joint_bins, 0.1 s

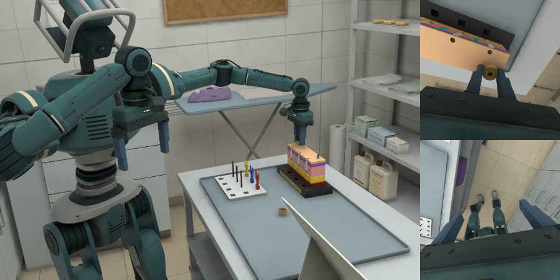R joints 96 33 -65 106 -76 116 -103, 396 -128 1230, 0 0 -100, 0 -100 0, 110. L joints 51 91 -65 63 96 -78 -147, 311 696 994, -2 1 -100, -87 49 2, 27. Torso joints 491. Base. Camera 1110 -698 1573, -63 70 -33, 75 65 -6

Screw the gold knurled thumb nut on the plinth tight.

128 128 128 128 128 128 128 255 128 128 128 129 127 128 128 55 128 128 128 128
